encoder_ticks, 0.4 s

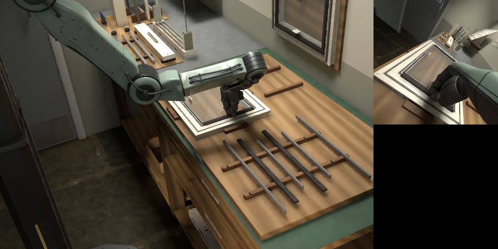R joints 12 28 68 37 -103 -97, 614 9 76, 0 1 -100, -3 100 1, 0, tips 20 51 148, 31 62 150, 8 62 149, -14 49 77. Torso joints 779. Base. Camera 39 -1225 979, 25 78 -57, 92 -37 -10
2180,2370,2822,2473,875,947,0,20,51,148,31,62,150,8,62,149,-14,49,77,779,0,0,2048

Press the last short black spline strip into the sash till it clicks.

2179,2375,2786,2467,899,930,0,20,53,148,30,60,150,8,60,149,-13,49,72,779,0,0,2048
